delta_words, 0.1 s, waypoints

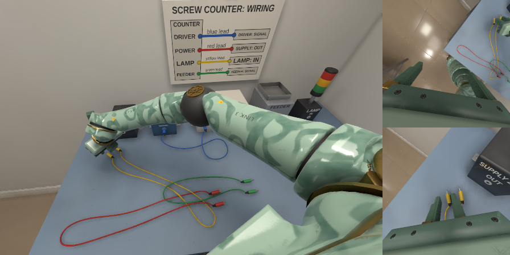R -337 500 369, -42 87 26, 54 1 84, 25. L -446 175 26, 0 100 0, 85 0 52, 110. Base. Head -31 46. Camera 559, 0 72 69, 100 0 0

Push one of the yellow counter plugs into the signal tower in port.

R down 34 away 1 tipaway 0 L right 0 B500500500 E501500
